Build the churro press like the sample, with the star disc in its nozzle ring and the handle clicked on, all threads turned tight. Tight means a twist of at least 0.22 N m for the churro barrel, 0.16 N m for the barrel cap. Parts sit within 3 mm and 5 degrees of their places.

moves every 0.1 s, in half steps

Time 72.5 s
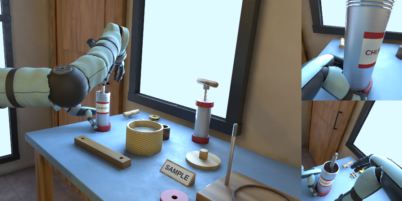C514 R467542479471594517536494593078t513494604i517584606m503585606e454529383 L454592501569564466456500410061t513496604i518423606m504422605e346559525

R552536398493490488500
R551538396494492490500
R553536395494494490500
R554536397494494490500
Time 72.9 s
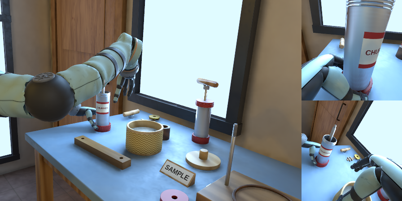C514 R480551456478597512530495595079t513493604i517583606m503586606e451531366 L454592501569564466456500410061t513496604i518423606m504422605e346559525

R552536398494494490500
R551536396494496490500
R551536396494498490500
R553536395494500490500e483492464
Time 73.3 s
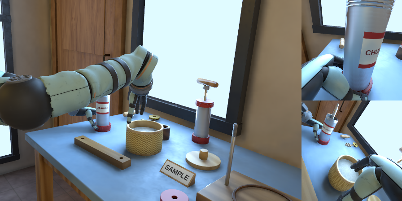C514 R492560433485599508526496596079t513493604i517583606m503586606e446530353 L454592501569564466456500410061t513496604i518423606m504422605e346559525

R553536395494500490500e484490470
R551536396494500490500
R552538398495500491500
R552538398495502491500
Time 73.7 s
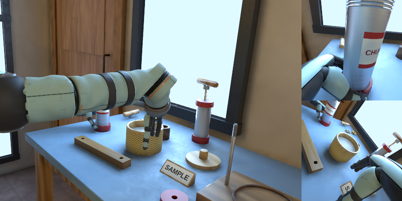C514 R505569410492600504526498597079t513493604i517583606m503586605e443529347 L454592501569564466456500410061t513496604i518423606m504422605e346559525

R550540399494502490500
R546542404494502490500
R541542414495504491500
R528536438
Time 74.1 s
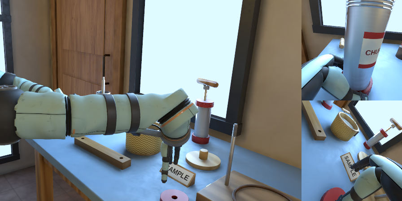C514 R517578388499600502528499596079t513493604i517583606m503586605e443534346 L454592501569564466456500410061t513496604i518423606m504422605e346559525

R516526465496500498500
R507512484496500498500
hold
hold
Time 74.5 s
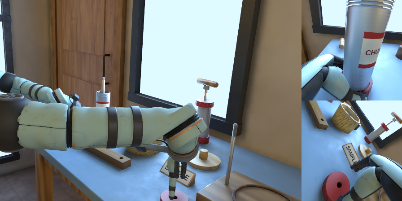C514 R520583383500600500528500596079t513493604i517583606m503586605e444537348 L454592501569564466456500410061t513496604i518423606m504422605e346559525

hold
hold
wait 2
R497494502
hold
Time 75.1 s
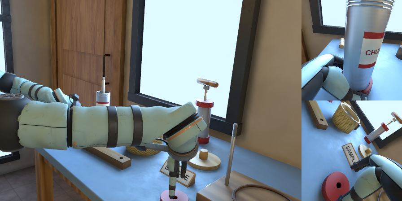C514 R520582384500600500528500596079t513493604i517583606m503586605e444537348 L454592501569564466456500410061t513496604i518423606m504422605e346559525

hold
hold
R494518499502500499500
R496538498
R496542498
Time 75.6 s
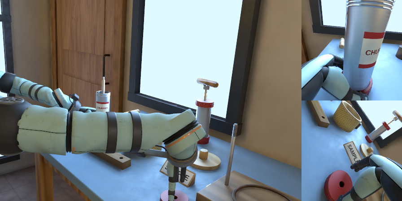C514 R520587383500600500528499596079t513493604i517583606m503586605e444539348 L454592501569564466456500410061t513496604i518423606m504422605e346559525

R496536500
R496520500
hold
hold
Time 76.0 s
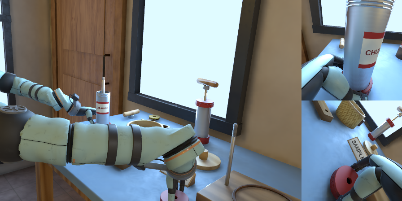C514 R520592383500600500528500596079t513493604i517583606m503586605e444542348 L454592501569564466456500410061t513496604i518423606m504422605e346559525

hold
Rt500507500i501500499m501496499
R496496500
Ri500501499m500495500
Rt500505500m500494500
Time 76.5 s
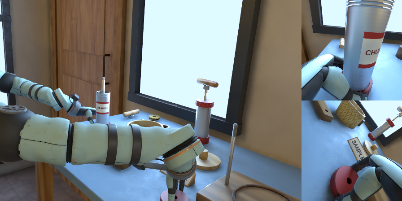C514 R520592383500600500528500596068t513499604i518580607m504581605e444542348 L454592501569564466456500410061t513496604i518423606m504422605e346559525

Rt500506500i500503498m500494500
Rt500507500i500504498m500495500
Rt500502500i500507498m500499500
Rt500508501i500502500m500497501
Rt500516500i500496501m500494500
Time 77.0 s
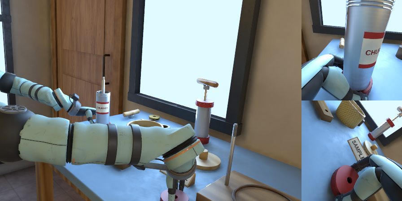C514 R520592383500600500528500596065t513503604i517583606m503578605e444542348 L454592501569564466456500410061t513496604i518423606m504422605e346559525

Rt501521499i500491502m500491500
R496484500m500490499
R496464500i500492501m500489499
R488448512500498500500t500518498
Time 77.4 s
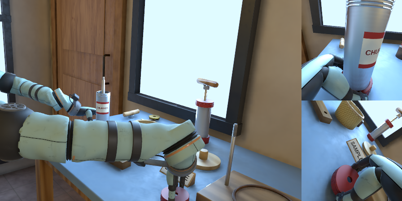C514 R520589383500600500528500596062t513505605i517580607m503579605e444540348 L454592501569564466456500410061t513496604i518423606m504422605e346559525

R477440535500492500500
R463436562500486500500m501489499
R448438588500480500500
R441440602500476500500
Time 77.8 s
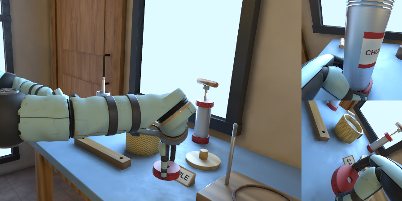C514 R513577396500600500518500598061t513505604i518580607m503579605e443534347 L454592501569564466456500410061t513496604i518423606m504422605e346559525

R439440608502476499500
R438442609503476501500
R438444609501474502500
R438444609500474500500
